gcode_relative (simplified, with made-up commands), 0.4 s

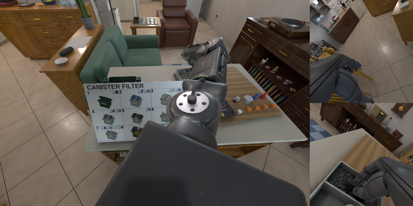R 140 -833 881, 4 -11 -99, -81 -58 3, 7, tips 12 29 105, 20 48 106, 5 49 105, -9 35 47, -18 35 43. L 514 242 1244, 0 0 -100, -100 0 0, 81, tips 13 10 103, 18 -89 104, 3 -90 105, -11 -90 102, -24 -88 86. Base. Head -63 52. Camera 86 -69 1404, 28 -55 -78, -89 -45 0

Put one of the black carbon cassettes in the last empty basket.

T1 G91 G1 X-0.7 Y0.9 Z12.0 A0.0 B0.0 C0.0 S8.1
T1 M100 (thumb) -3.5 -20.4 7.2
T1 M100 (index) 2.4 12.2 4.3
T1 M100 (middle) 0.4 8.5 3.6
